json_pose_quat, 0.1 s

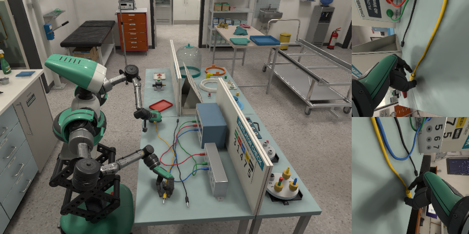R 418 -456 12, -18 -66 -73, 96 -28 1, 13, tips 14 27 124, 15 66 125, 6 43 74, -10 40 66, -21 39 59. L 445 185 13, -2 69 -72, -100 -2 1, 13, tips 15 -27 125, 15 -67 125, 6 -43 74, -10 -40 66, -21 -39 60. Base. Camera 317 -1242 953, 16 83 -53, 98 -19 1
{"right": {"position": [0.418, -0.456, 0.012], "rotation": [0.225, 0.743, 0.558, -0.293], "gripper": 0.013, "thumb": [0.014, 0.027, 0.124], "index": [0.015, 0.066, 0.125], "middle": [0.006, 0.043, 0.074], "ring": [-0.010, 0.040, 0.066], "little": [-0.021, 0.039, 0.059]}, "left": {"position": [0.445, 0.185, 0.013], "rotation": [0.258, -0.662, 0.652, 0.266], "gripper": 0.013, "thumb": [0.015, -0.027, 0.125], "index": [0.015, -0.067, 0.125], "middle": [0.006, -0.043, 0.074], "ring": [-0.010, -0.040, 0.066], "little": [-0.021, -0.039, 0.060]}, "base": [0.000, 0.000, 0.000]}

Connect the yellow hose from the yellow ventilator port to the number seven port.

{"right": {"position": [0.418, -0.456, 0.010], "rotation": [0.223, 0.743, 0.559, -0.293], "gripper": 0.008, "thumb": [0.015, 0.031, 0.124], "index": [0.016, 0.060, 0.125], "middle": [0.006, 0.044, 0.074]}, "left": {"position": [0.446, 0.185, 0.012], "rotation": [0.258, -0.661, 0.652, 0.267], "gripper": 0.007, "thumb": [0.015, -0.033, 0.125], "index": [0.015, -0.062, 0.125], "middle": [0.006, -0.044, 0.074]}}
